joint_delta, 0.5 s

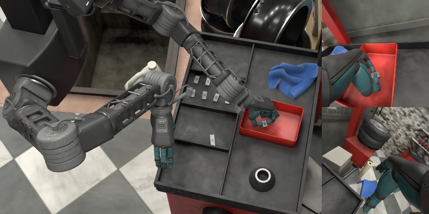R joints 132 31 -126 117 98 -97 147, 454 -197 284, 0 0 -100, 26 -97 0, 96, tips 15 -12 123, 21 106 124, 4 106 125, -13 107 122. L joints 50 16 -59 67 14 -64 88, 707 85 27, 18 -29 -94, -84 -54 0, 6, tips 18 -32 106, 18 -61 108, 7 -45 63, -10 -43 56. Torso joints 335. Base. Camera 751 -812 1755, -21 44 -87, 95 29 -9

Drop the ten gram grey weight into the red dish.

R500501500500500500500500 L494485498466490526501494t500498499i501506497m500501502r500500501 B500500500
